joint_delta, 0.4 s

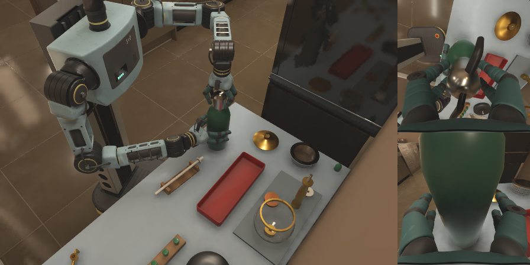R joints -2 12 -32 100 70 -33 27, 445 75 116, 45 86 -24, 89 -46 0, 112, tips 19 -64 131, 19 64 131, -19 64 131, -19 -64 131. L joints 85 32 -81 102 -93 98 69, 450 84 259, 0 0 -100, 100 -2 0, 48, tips 19 32 131, 19 -32 131, -19 -32 131, -19 32 131. Torso joints 709. Base. Camera 677 -713 1041, -24 60 -76, 93 36 0

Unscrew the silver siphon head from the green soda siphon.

R512486494481495503500498t500503500i500497500m500497500r500503500 L499501500502499498501501t500501499i500499500m500499500r500501500
